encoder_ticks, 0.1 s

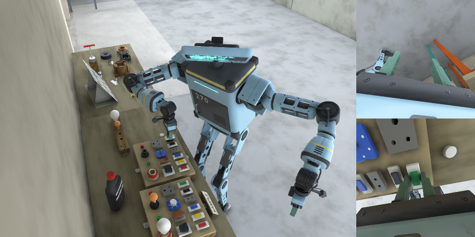R joints 91 41 -101 135 -113 84 -58, 289 -141 90, 0 0 -100, -44 -90 0, 25. L joints 66 106 -80 100 96 -60 96, 249 646 107, 0 1 -100, 97 24 0, 68. Torso joints 479. Base. Camera 1151 802 1258, -55 -55 -63, -70 72 -2
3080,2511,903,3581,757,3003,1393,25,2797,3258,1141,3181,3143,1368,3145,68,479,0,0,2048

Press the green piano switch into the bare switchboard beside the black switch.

3071,2512,897,3575,744,2997,1391,0,2797,3258,1141,3181,3143,1368,3145,68,479,0,0,2048
